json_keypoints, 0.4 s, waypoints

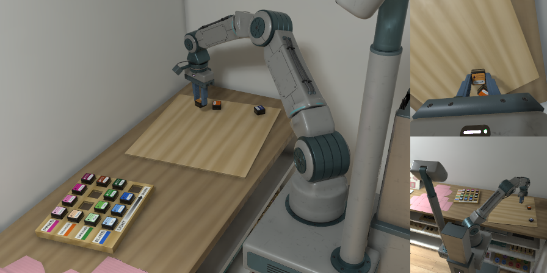R 610 -303 79, 0 0 -100, 95 -32 1, 32. Base. Camera -220 945 877, 46 -70 -54, -85 -52 -5
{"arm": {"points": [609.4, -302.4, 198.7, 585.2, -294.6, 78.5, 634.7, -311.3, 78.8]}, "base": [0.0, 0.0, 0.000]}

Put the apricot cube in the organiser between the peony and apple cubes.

{"arm": {"points": [614.5, -147.6, 204.3, 598.4, -136.5, 84.2, 631.8, -158.8, 84.4]}}
